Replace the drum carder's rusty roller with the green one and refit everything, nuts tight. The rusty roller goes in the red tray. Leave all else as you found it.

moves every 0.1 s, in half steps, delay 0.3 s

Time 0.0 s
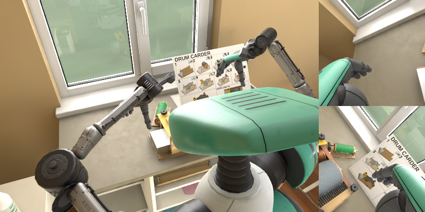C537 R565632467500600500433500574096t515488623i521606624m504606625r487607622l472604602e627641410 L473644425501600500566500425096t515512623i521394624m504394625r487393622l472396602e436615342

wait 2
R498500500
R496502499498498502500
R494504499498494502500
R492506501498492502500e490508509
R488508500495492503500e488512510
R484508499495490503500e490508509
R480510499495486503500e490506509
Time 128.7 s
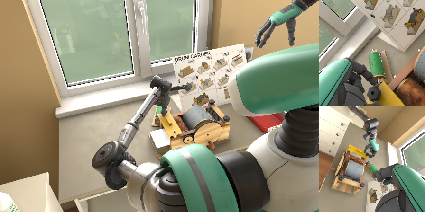C537 R600594465500600500400500495096t515488623i521606624m504606625r487607622l472604602e648601412 L498666465500600500504500400014t504473624i526431626m507456572r490459564l479460558e459635366

Lt508491499i495509498
Lt508494500i496506499
Lt508495500i496504499
Lt508495500i495503499
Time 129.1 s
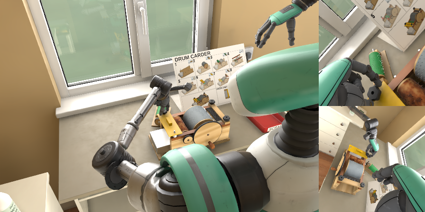C537 R600594465500600500400500495096t515488623i521606624m504606625r487607622l472604602e648601412 L498666465500600500504500400001t500464624i529440625m507456572r490459564l479460558e459635366

Lt510496499i495503499
Lt511495498i494503498
Lt511494498i493503498
Lt511493498i493504498
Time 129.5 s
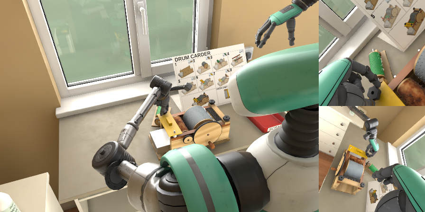C537 R600594465500600500400500495096t515488623i521606624m504606625r487607622l472604602e648601412 L498666465500600500504500400005t503467625i526438626m507456572r490459564l479460558e459635366

Lt511492497i494506498
hold
Lt504500499i497499500
Lt502503500i498496500
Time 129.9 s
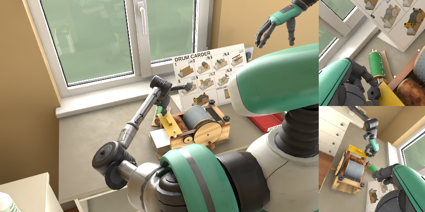C537 R600594465500600500400500495096t515488623i521606624m504606625r487607622l472604602e648601412 L498666465500600500504500400011t514470624i516433625m507456572r490459564l479460558e459635366

Lt502504500i499495500
Lt497503500i502497500
Lt490500500i510500500
Lt484495500i515505500
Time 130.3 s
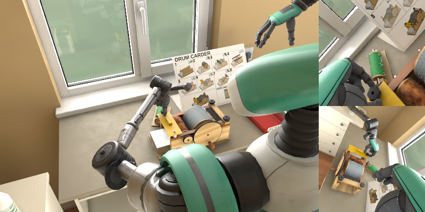C537 R600594465500600500400500495096t515488623i521606624m504606625r487607622l472604602e648601412 L498666465500600500504500400015t516473624i514430625m507456572r490459564l479460558e459635366

Lt484492500i514507500
Lt491492500i507508500
Lt500491499i500508499
Lt507490499i496509498
